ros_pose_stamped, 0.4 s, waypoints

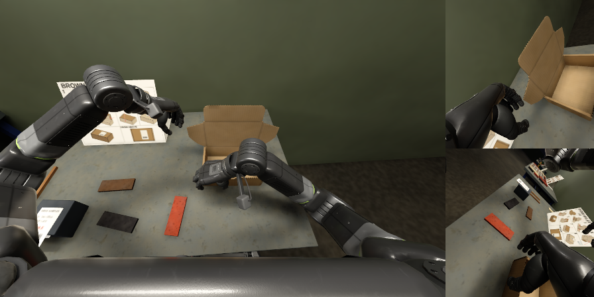R 280 36 121, 8 0 -100, 5 100 0, 62, tips 15 8 124, 21 85 126, 4 86 125, -13 86 122, -28 88 109. L 443 170 245, 0 0 -100, -85 53 0, 29, tips 15 -25 124, 21 -69 126, 4 -69 125, -12 -69 122, -27 -72 110. Base. Head 0 52. Camera 79 1 616, 59 0 -80, 0 -100 0
right_pose: {position: {x: 0.2803, y: 0.0359, z: 0.1207}, orientation: {x: 0.023, y: 0.999, z: 0.000, w: 0.038}}
right_gripper: {position: 0.0620}
right_thumb: {thumb_x: 0.0145, thumb_y: 0.0084, thumb_z: 0.1242}
right_index: {index_x: 0.0213, index_y: 0.0850, index_z: 0.1258}
right_middle: {middle_x: 0.0037, middle_y: 0.0858, middle_z: 0.1251}
right_ring: {ring_x: -0.0127, ring_y: 0.0857, ring_z: 0.1218}
right_little: {little_x: -0.0277, little_y: 0.0883, little_z: 0.1088}
left_pose: {position: {x: 0.4425, y: 0.1696, z: 0.2450}, orientation: {x: 0.483, y: -0.875, z: 0.000, w: 0.001}}
left_gripper: {position: 0.0294}
left_thumb: {thumb_x: 0.0146, thumb_y: -0.0248, thumb_z: 0.1241}
left_index: {index_x: 0.0209, index_y: -0.0693, index_z: 0.1259}
left_middle: {middle_x: 0.0042, middle_y: -0.0691, middle_z: 0.1249}
left_ring: {ring_x: -0.0123, ring_y: -0.0690, ring_z: 0.1216}
left_little: {little_x: -0.0273, little_y: -0.0718, little_z: 0.1095}
base: {forward: 0.0000, left: 0.0000, turn_left: 0.000}
head: {pan: 0.000, tilt: 0.908}

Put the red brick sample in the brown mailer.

right_pose: {position: {x: 0.2193, y: 0.1635, z: 0.1049}, orientation: {x: 0.045, y: 0.999, z: -0.002, w: 0.003}}
right_gripper: {position: 0.0621}
right_thumb: {thumb_x: 0.0146, thumb_y: 0.0085, thumb_z: 0.1242}
right_index: {index_x: 0.0213, index_y: 0.0852, index_z: 0.1258}
right_middle: {middle_x: 0.0037, middle_y: 0.0860, middle_z: 0.1252}
right_ring: {ring_x: -0.0120, ring_y: 0.0857, ring_z: 0.1217}
right_little: {little_x: -0.0278, little_y: 0.0883, little_z: 0.1088}
left_pose: {position: {x: 0.4490, y: 0.2277, z: 0.1803}, orientation: {x: 0.679, y: -0.734, z: -0.001, w: 0.000}}
left_gripper: {position: 0.0295}
left_thumb: {thumb_x: 0.0147, thumb_y: -0.0240, thumb_z: 0.1245}
left_index: {index_x: 0.0210, index_y: -0.0698, index_z: 0.1252}
head: {pan: -0.002, tilt: 0.907}
